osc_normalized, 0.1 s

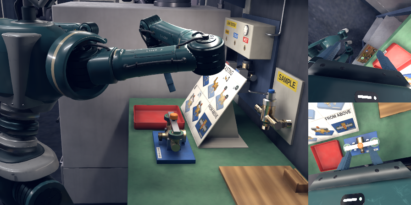R 379 -258 239, 24 -25 -94, -72 -70 0, 53. L 370 170 174, -2 1 -100, 89 -46 -2, 110. Base. Camera -455 -892 545, 72 61 -33, 65 -76 3

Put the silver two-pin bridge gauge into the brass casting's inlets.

done
